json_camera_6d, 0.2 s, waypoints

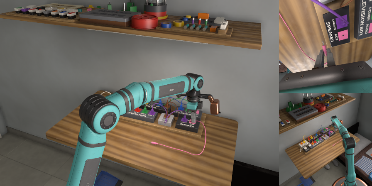R 297 145 1299, 11 90 42, 41 -43 80, 10. Base. Camera 864, 1 -88 -48
{"arm": {"position": [0.297, 0.145, 1.299], "rotation": [-0.905, -0.083, 0.417, 0.410, -0.432, 0.803], "gripper": 0.010}, "base": [0.000, 0.000, 0.000]}

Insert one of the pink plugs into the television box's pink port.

{"arm": {"position": [0.358, 0.122, 1.346], "rotation": [-0.914, -0.063, 0.401, 0.386, -0.440, 0.810], "gripper": 0.009}, "base": [0.000, 0.000, 0.000]}
